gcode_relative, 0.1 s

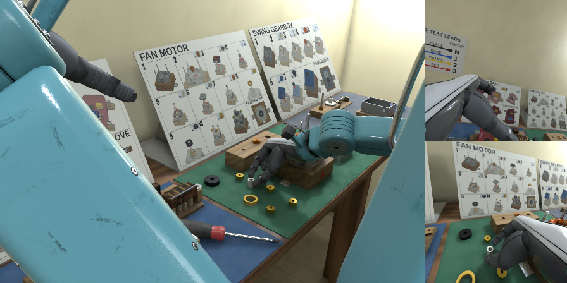R 470 -105 22, 35 46 -82, 79 -61 0, 13, tips 15 27 125, 16 66 126, 7 44 74. L 357 351 372, 32 -80 -50, -95 -30 -13, 96, tips 15 12 123, 21 -106 124, 4 -106 125. Base. Camera 6 528 484, 62 -65 -43, -72 -69 2

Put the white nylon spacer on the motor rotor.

T1 G91 G1 X0.8 Y1.0 Z-2.5 A0.0 B0.0 C0.0 S13.1
